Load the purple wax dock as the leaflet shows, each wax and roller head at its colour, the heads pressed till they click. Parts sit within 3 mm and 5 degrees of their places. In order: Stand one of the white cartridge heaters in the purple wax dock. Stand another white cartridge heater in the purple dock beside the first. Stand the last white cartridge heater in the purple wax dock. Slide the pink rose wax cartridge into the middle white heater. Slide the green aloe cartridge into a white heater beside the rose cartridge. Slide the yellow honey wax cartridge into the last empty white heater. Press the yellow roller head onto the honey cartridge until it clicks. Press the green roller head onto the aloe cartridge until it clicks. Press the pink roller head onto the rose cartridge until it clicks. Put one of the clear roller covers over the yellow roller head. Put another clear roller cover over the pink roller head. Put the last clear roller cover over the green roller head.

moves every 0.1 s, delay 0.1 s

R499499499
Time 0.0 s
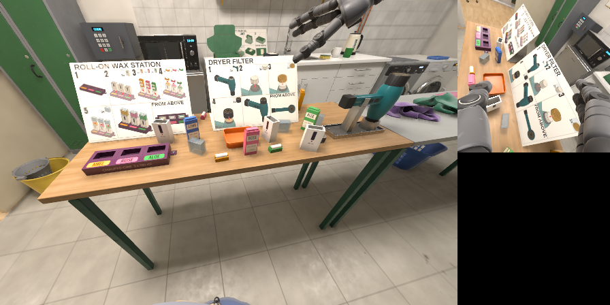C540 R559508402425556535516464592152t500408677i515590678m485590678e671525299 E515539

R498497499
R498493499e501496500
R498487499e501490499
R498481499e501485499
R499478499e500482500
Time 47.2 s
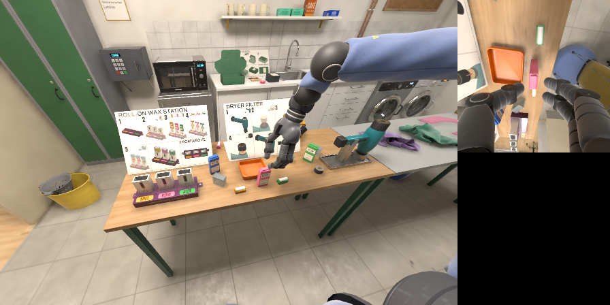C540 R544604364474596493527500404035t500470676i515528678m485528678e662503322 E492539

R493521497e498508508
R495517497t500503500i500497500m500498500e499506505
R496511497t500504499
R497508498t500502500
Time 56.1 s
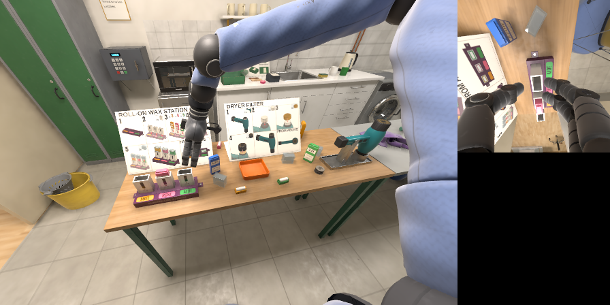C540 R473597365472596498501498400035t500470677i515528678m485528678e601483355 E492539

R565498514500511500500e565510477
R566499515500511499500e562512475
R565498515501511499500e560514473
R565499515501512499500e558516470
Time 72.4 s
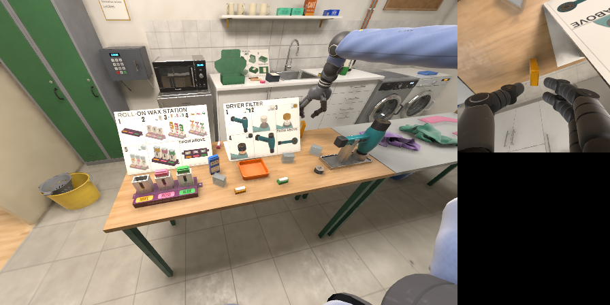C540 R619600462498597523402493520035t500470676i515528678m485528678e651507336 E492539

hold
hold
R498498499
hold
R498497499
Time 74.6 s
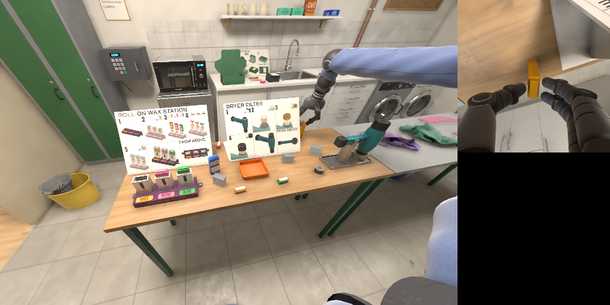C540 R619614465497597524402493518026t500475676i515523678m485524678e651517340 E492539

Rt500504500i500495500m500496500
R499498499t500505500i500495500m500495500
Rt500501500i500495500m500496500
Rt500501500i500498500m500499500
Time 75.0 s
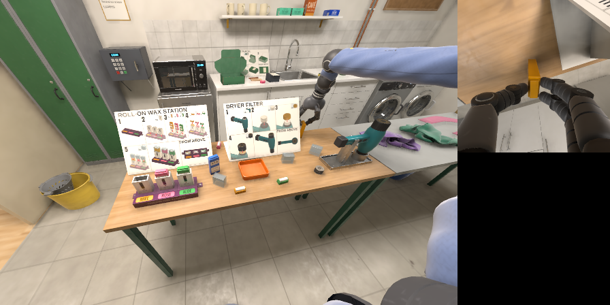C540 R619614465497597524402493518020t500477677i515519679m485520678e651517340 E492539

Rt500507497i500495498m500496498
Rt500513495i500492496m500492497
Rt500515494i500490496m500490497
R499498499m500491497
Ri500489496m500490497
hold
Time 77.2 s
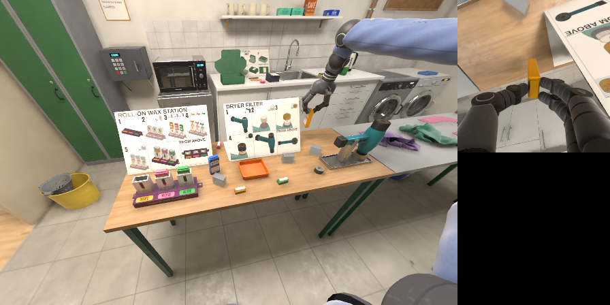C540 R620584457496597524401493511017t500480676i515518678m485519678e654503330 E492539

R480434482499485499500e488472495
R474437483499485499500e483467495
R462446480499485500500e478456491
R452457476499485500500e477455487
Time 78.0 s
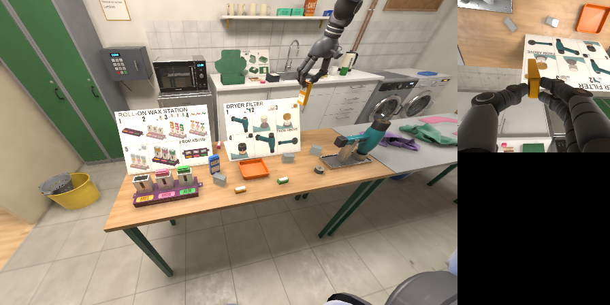C540 R588549439487597521405494470017t500480676i515518678m485519678e645478322 E492539

R436504470499485501500e494499506
R436505469499485501500e492499507
R437505469499485501500e491499508
R437505469499485501500e488498510
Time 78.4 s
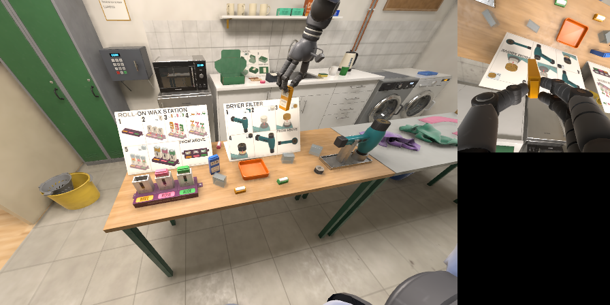C540 R562551426484597517413494451017t500480676i515518678m485519678e641476324 E492539

R437505469500485501500e486498511
R438505469500485501500e484497512
R438504468499485501500e481497514
R437504468499485501500e479497516
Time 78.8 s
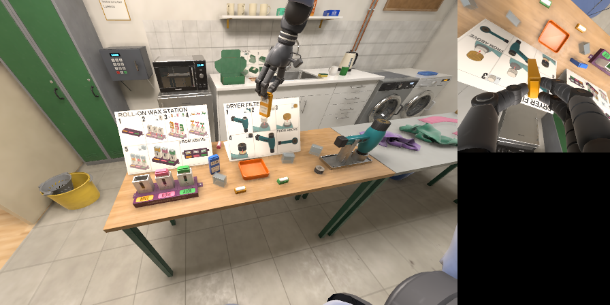C540 R536554413481597513426494433017t500480676i515518678m485519678e633473328 E492539

R437506469499485501500e476497517
R437505469500485501500e474496517
R437505469500485501500e472497517
R437505468499485501500e469497518
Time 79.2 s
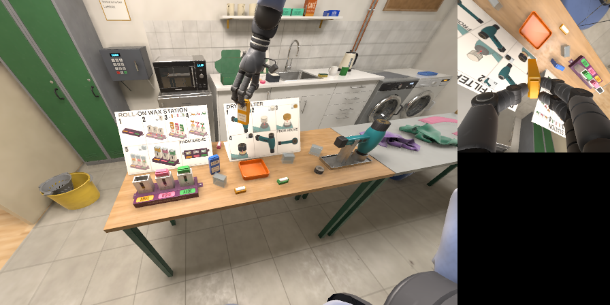C540 R511557400479597508441494419017t500480676i515518678m485519678e621470334 E492539

R437505468499485501500e467503522
R436505468500485501500
R437506468500485501500
R437504468499485501500e459499517
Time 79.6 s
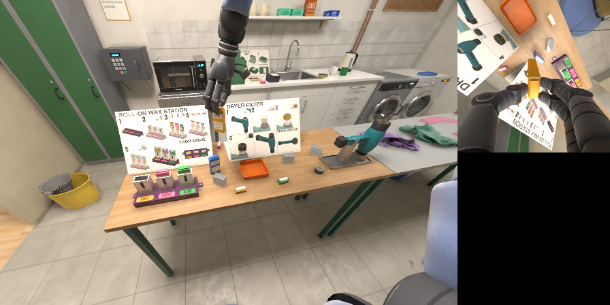C540 R485559387477597503460494409017t500480676i515518678m485519678e604468342 E492539

R437504467499485501500e456497515
R438505467500485501500e453498514
R438505468500485501500e452499513
R438507469500485501500e449501512
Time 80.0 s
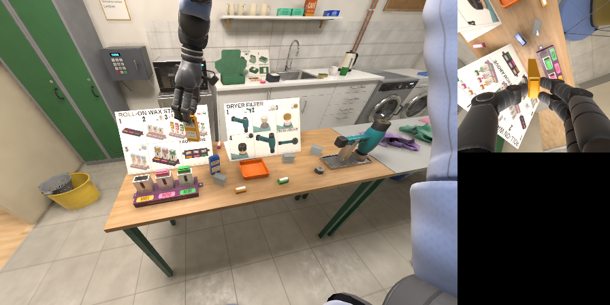C540 R460562374477597498481493402017t500480676i515518678m485519678e584466347 E492539

R438510469500485501500e448503512
R441516470500486501500e448507511
R445525471499486501500e448512512
R448533472500486501500e449516513
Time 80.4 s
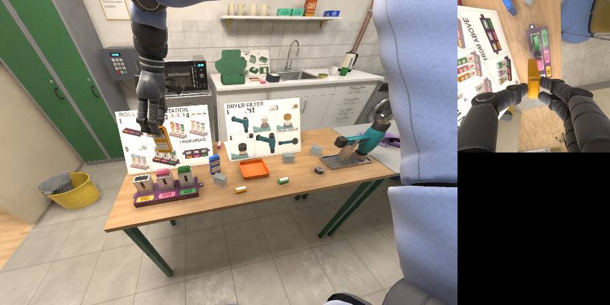C540 R436567361478597493502493400017t500480676i515518678m485519678e561467351 E492539

R455533477500487501500e455517512
R463530481500489501500e462517510
R475524487500493501500e474515508
R485518491500496501500e485512507
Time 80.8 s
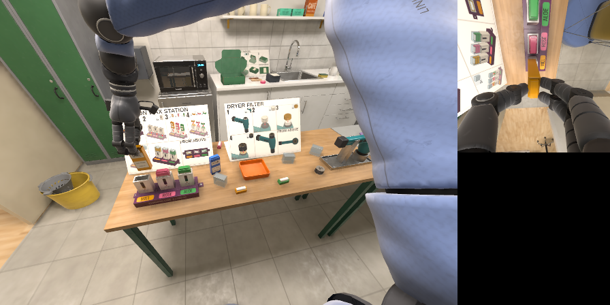C540 R419581352480597489519493402017t500480676i515518678m485519678e544473354 E492539

R494508496
R498502498
hold
hold
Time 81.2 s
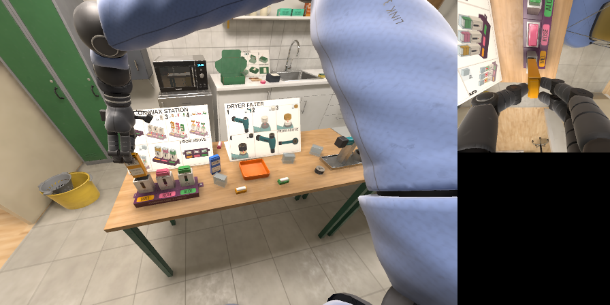C540 R416585351479597488521493403017t500480676i515518678m485519678e542474355 E492539

hold
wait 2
R500500499
hold
hold
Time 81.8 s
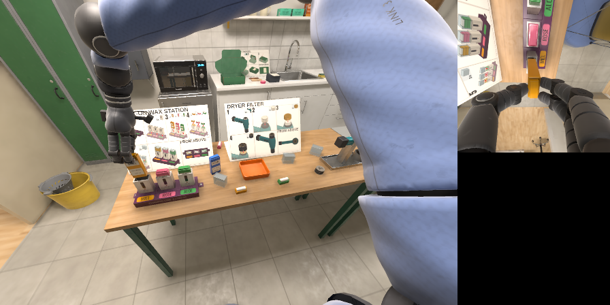C540 R416585351479597488521493403017t500480676i515518678m485519678e542474355 E492539

hold
R497501498500502499500
R496504497500503499500t500513495m500489496
R496507498
R498507499
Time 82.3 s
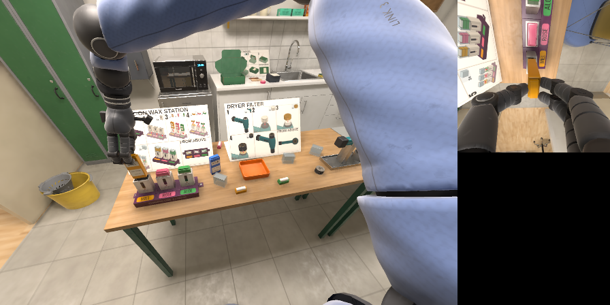C540 R415586350480597488519492402017t500480676i515518678m485519678e541475355 E492539

R499507499
R500507498
R500511499
R499515499
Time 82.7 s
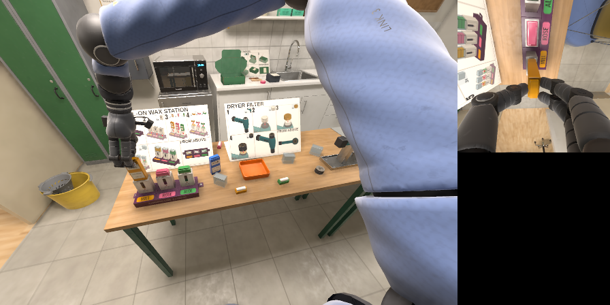C540 R415590350480597488519492402017t500480676i515518678m485519678e540478357 E492539

R499521499
R499524499e494513507
R499526499
R499526498
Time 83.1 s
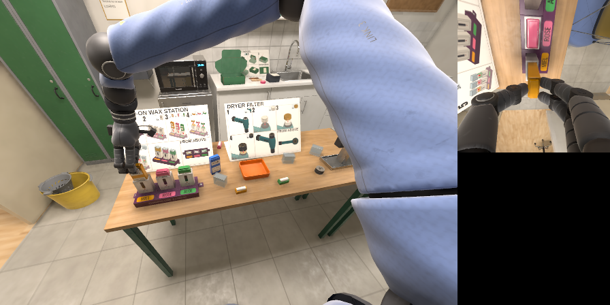C540 R415599350480597489519492402017t500479676i515518678m485519678e538483360 E492539

R499520498
R499512499
R499507499
R500505499
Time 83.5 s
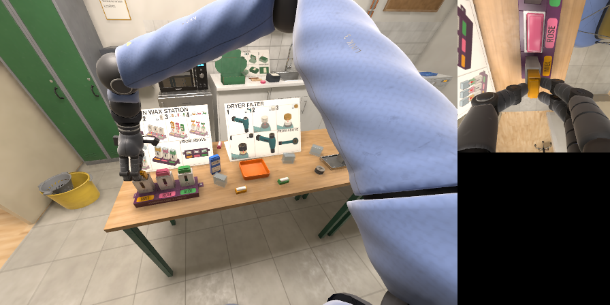C540 R415607350480597488519492402017t500479676i515518678m485519678e537487362 E492539

R499503499
R499501499
hold
hold
R499499499
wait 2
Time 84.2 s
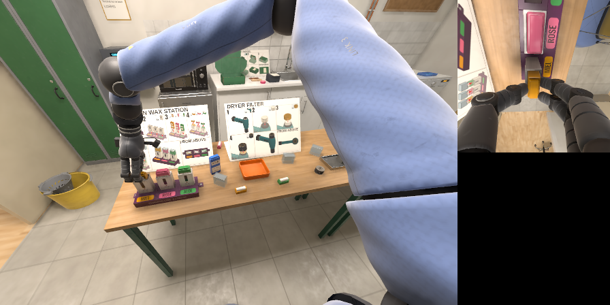C540 R415608351480597489519492402017t500479676i515518678m485519677e537487362 E492539

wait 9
Rt500511496i500492497m500492497
R499500498t500504499i500497499m500497499
R499502498t500499500i500501500m500501500
Rt500498500i500502500m500502500
Rt500497500i500503500m500503500
Rt500496500i500504500m500504500
Rt500493500i500508500m500506500
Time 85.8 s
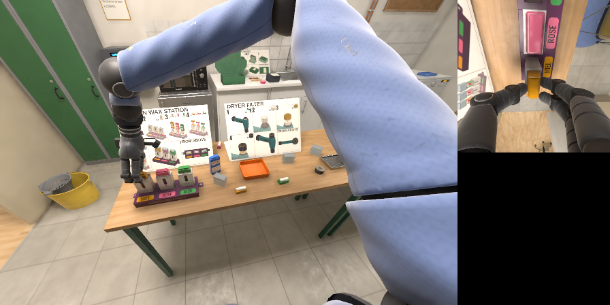C540 R415609350480597489519492402023t500476676i515521678m485522678e537488362 E492539

Rt500495500
R499499499t500497500m500504500
hold
hold
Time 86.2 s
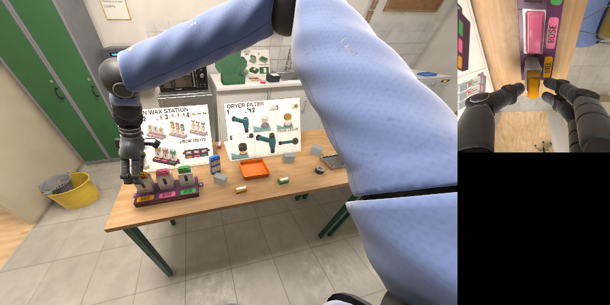C540 R415609350480597489519492402035t500471676i515528678m485528678e537488362 E492539

hold
R500491499
R504482500
R520473501
R538471501500499500500
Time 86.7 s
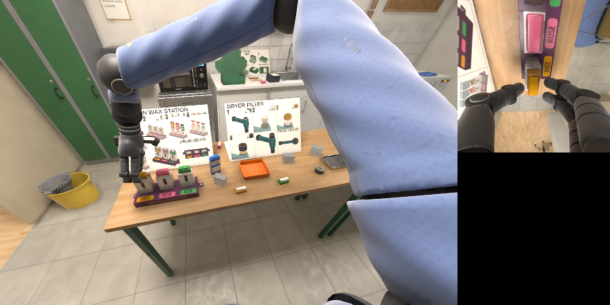C540 R417604351480597489519492402035t500471676i515528678m485528678e541484361 E492539

R554473502e557482494
R562479502500499500500e563485493
R566485503501499500500e568491493
R566492502500498500500e567497493
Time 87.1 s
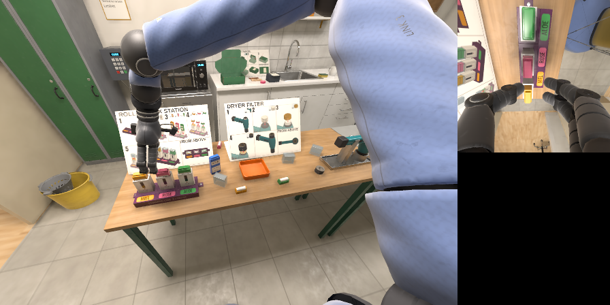C540 R440594352479597489520494402035t500471676i515528678m485529678e568478358 E492539

R567501502500498500500e565502492
R566509502e564508492
R567516502500499499500e563513492
R565519502500498499500e561516491
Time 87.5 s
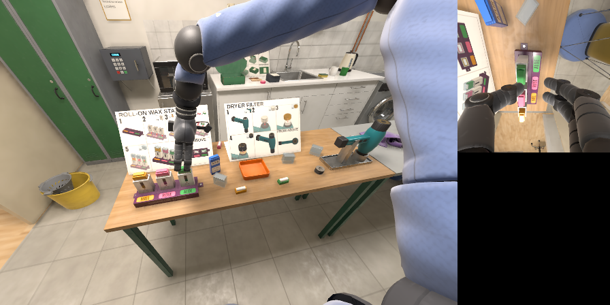C540 R468596353478597490522495403035t500471676i515528678m485529678e595480355 E492539

R564522502e560518489
R563524502500498500500e559520486
R562525502e558522484
R561526502501499499500e555524483
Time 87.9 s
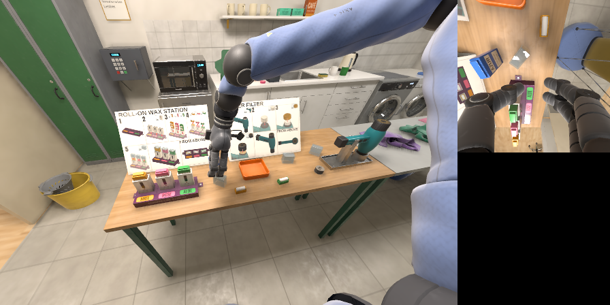C540 R495606355477597489525495403035t500471676i515528678m485529678e621488349 E492539

R553525501501499499500e547524484
R544524500e540522485
R530520499500499499500e526517491
R517515499
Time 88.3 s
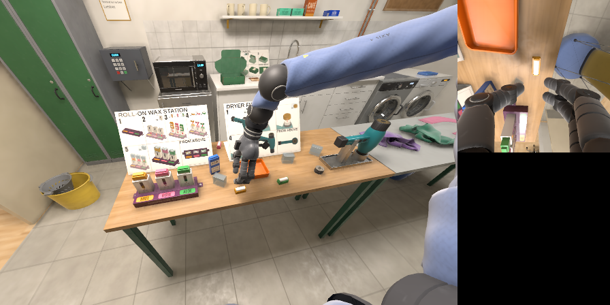C540 R516616356477597489526496403035t500471676i515528678m485529678e637497343 E492539

R506508499
hold
R499498499
hold
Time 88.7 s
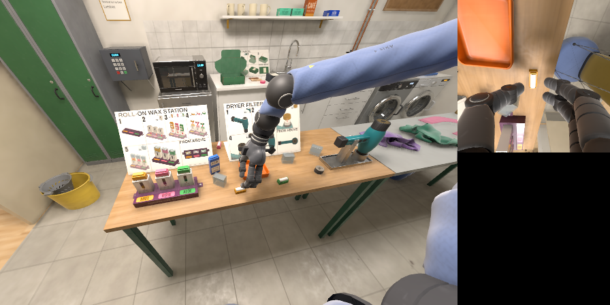C540 R519620356478597489526495404035t500471676i515528678m485529678e638499343 E492539

hold
hold
R498504499
R496511498501499500500
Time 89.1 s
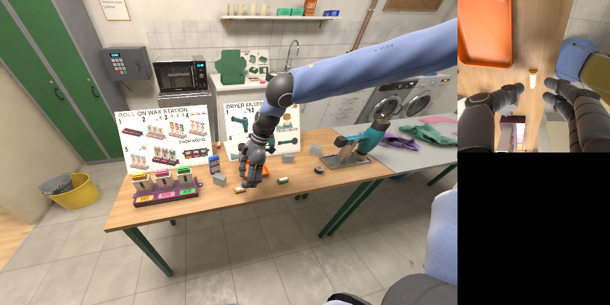C540 R519621356478597489526495404035t500471676i515528678m485529678e638499344 E492539

R494518497
R493523497500499500500
R494522497e496512510
R496518497t500502500i500497500m500497500e497510507
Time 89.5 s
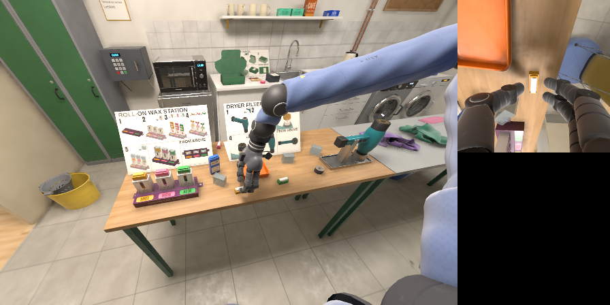C540 R517630355478597489528495404035t500471676i515528678m485529678e634503348 E492539

R497511497t500506499i500496499m500496499e498508505
R497507497t500502500i500498500m500498500e500507504
R498504498t500506498i500495499m500495499e501505502
R499501499t500513495i500489497m500489497
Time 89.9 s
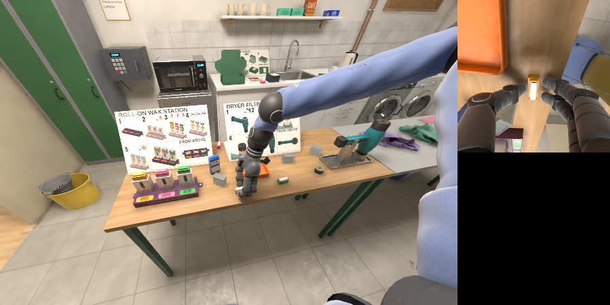C540 R516634354478597489528496404028t500475676i515525677m485525677e633505350 E492539

Rt500498501i500501501m500501501
Rt500495503i500503502m500500502
R499499499t500508498i500493498m500494499
Rt500526488i500479492m500480492
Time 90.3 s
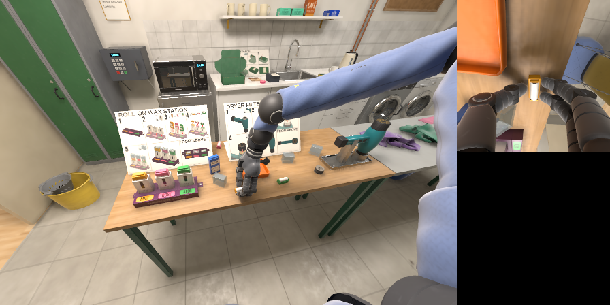C540 R516634354478597489528496404021t500478676i515522678m485521678e633505350 E492539

Rt500537480i500470487m500471487
Rt500532483
Ri500471487
hold
hold
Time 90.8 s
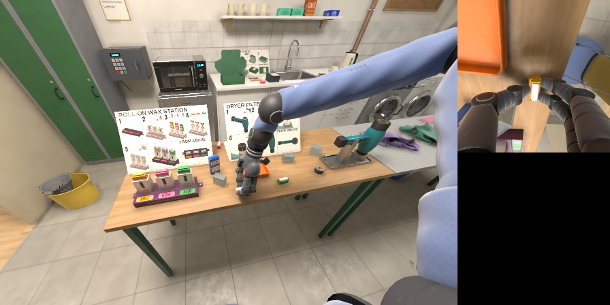C540 R516634354478597489528496404014t500483674i515520677m485518676e633505350 E492539

R499491498
R496481498
R484468498e493482496
R471459498e481474500
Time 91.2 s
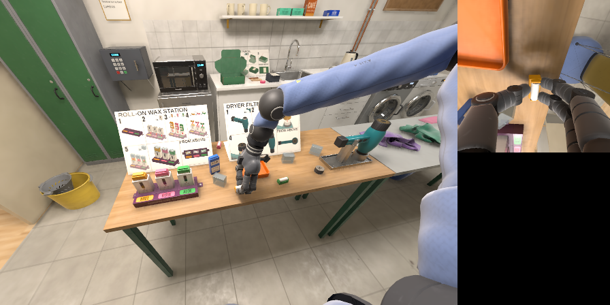C540 R513627354478597489528496404014t500483674i515520677m485518676e631501349 E492539

R459453498500501500500e472470502
R453453497e466470504
R448455497500501500500e461472506
R445460498500501500500e457476508
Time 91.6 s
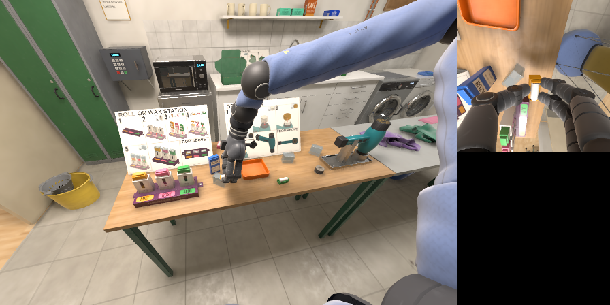C540 R495607353478597490526496404014t500483674i515520677m485518676e616487351 E492539

R440469497e451481511
R436476497500501501500e447485512
R434482497500502501500e443489513
R434487497e442494513
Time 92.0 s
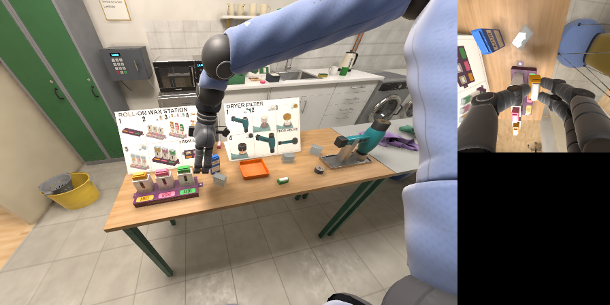C540 R469597353478597490524496403014t500483674i515520677m485518676e593479355 E492539

R433491497500501501500e440498512
R432494497500501501500e439500510
R431497497500502501500e437502508
R433499497e439505506
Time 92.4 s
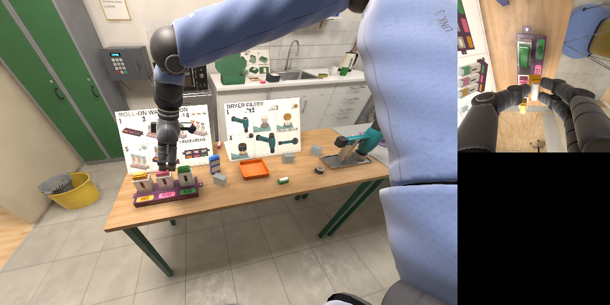C540 R441594352478597490523495403014t500483674i515520677m485518676e565478358 E492539

R440501497501501501500e446507504
R450504497501501501500e454508502
R465506498
R478507499
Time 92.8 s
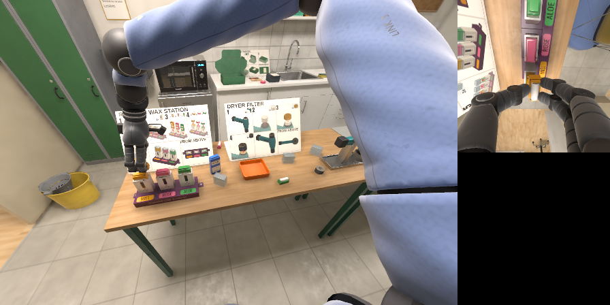C540 R420596350478597490522495402014t500483674i515520677m485518676e545479359 E492539

R490504500
R497502499
hold
hold
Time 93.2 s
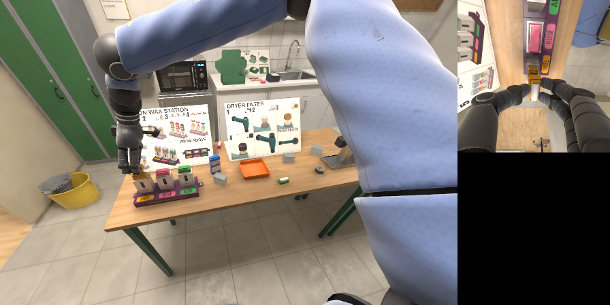C540 R417597351477597491521496402014t500483674i515520677m485518676e543481359 E492539

R499499499t500530485
hold
R499499500498501500500
R499500501495501500500
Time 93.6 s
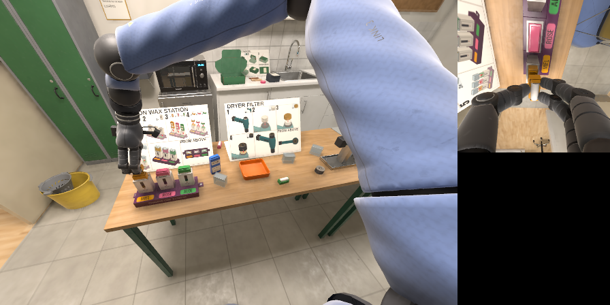C540 R417597351477597490521495402014t500483674i515520677m485518676e543481360 E492539

R499502503493501500500
R499503503494501500500
R499505501496500500500
R499508499
